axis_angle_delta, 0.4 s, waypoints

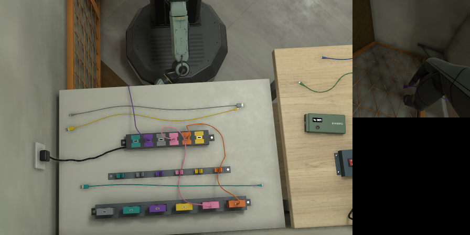R 428 -216 530, -1 -95 -33, 99 -5 12, 14, tips 19 33 149, 20 80 150, 8 52 89, -14 49 80. Base. Camera 865 -55 2269, -20 1 -98, 5 100 0

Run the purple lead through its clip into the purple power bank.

position: 0.5 2.1 0.8; rotation: 0.02 0.37 -0.93 2.6; thumb: 0.0 0.0 0.0; index: -0.1 0.0 0.0; middle: 0.0 0.0 0.0; ring: 0.0 0.0 0.0
base: 0.0 0.0 0.0
